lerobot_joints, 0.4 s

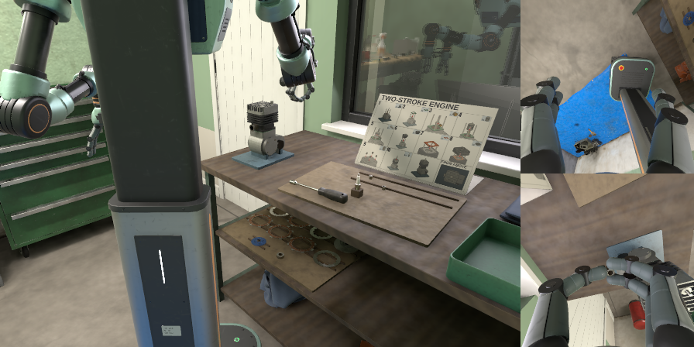R joints 36 17 73 14 -108 -124, 607 -377 249, 0 0 -100, -48 88 0, 0, tips 0 -8 129, 12 7 130, -12 6 130. L joints -30 13 134 12 -102 99, 277 255 171, 0 0 -100, 0 -100 0, 126, tips 0 75 145, 12 -74 147, -12 -74 147. Torso joints 877. Base. Camera -784 -250 540, 92 3 -40, 2 -100 -2
{"right_j1.pos": 36.1, "right_j2.pos": 16.9, "right_j3.pos": 72.9, "right_j4.pos": 13.8, "right_j5.pos": -108.2, "right_j6.pos": -124.0, "right_grip.pos": 0, "right_thumb_x.pos": 0.0, "right_thumb_y.pos": -8.5, "right_thumb_z.pos": 129.3, "right_index_x.pos": 11.5, "right_index_y.pos": 7.3, "right_index_z.pos": 130.3, "right_middle_x.pos": -11.5, "right_middle_y.pos": 6.3, "right_middle_z.pos": 130.5, "left_j1.pos": -29.7, "left_j2.pos": 12.8, "left_j3.pos": 134.0, "left_j4.pos": 11.9, "left_j5.pos": -102.2, "left_j6.pos": 99.1, "left_grip.pos": 100, "left_thumb_x.pos": 0.0, "left_thumb_y.pos": 75.1, "left_thumb_z.pos": 145.5, "left_index_x.pos": 11.5, "left_index_y.pos": -74.1, "left_index_z.pos": 146.5, "left_middle_x.pos": -11.5, "left_middle_y.pos": -74.1, "left_middle_z.pos": 146.5, "t1.pos": 876.7, "forward.pos": 0.0, "left.pos": 0.0, "turn_left.pos": 0.0}

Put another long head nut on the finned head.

{"right_j1.pos": 40.0, "right_j2.pos": 4.2, "right_j3.pos": 71.6, "right_j4.pos": 3.1, "right_j5.pos": -110.2, "right_j6.pos": -141.8, "right_grip.pos": 0, "right_thumb_x.pos": 0.0, "right_thumb_y.pos": -6.4, "right_thumb_z.pos": 128.5, "right_index_x.pos": 11.5, "right_index_y.pos": 6.3, "right_index_z.pos": 129.7, "right_middle_x.pos": -11.5, "right_middle_y.pos": 4.4, "right_middle_z.pos": 129.6, "left_j1.pos": -29.8, "left_j2.pos": 12.8, "left_j3.pos": 134.1, "left_j4.pos": 11.9, "left_j5.pos": -102.2, "left_j6.pos": 99.1, "left_grip.pos": 100, "left_thumb_x.pos": 0.0, "left_thumb_y.pos": 75.1, "left_thumb_z.pos": 145.5, "left_index_x.pos": 11.5, "left_index_y.pos": -74.1, "left_index_z.pos": 146.5, "left_middle_x.pos": -11.5, "left_middle_y.pos": -74.1, "left_middle_z.pos": 146.5, "t1.pos": 876.7, "forward.pos": 0.0, "left.pos": 0.0, "turn_left.pos": 0.0}
